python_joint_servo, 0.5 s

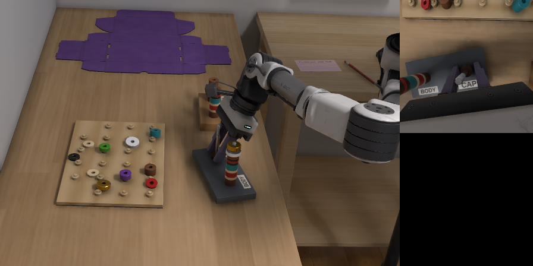R joints -76 102 89 139 107 81 -92, 640 70 33, 38 17 -91, 42 -91 1, 33. Torso joints 581. Base. Camera 570 1344 866, 7 -85 -52, -99 -12 6
arm.servo_j([-1.327, 1.774, 1.562, 2.430, 1.868, 1.413, -1.599])
arm.gripper.move(0.033)
torso.move(0.581)
base.move(0.000, 0.000, 0.000)

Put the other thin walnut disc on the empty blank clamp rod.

arm.servo_j([-1.341, 1.798, 1.498, 2.424, 1.801, 1.430, -1.575])
arm.gripper.move(0.035)
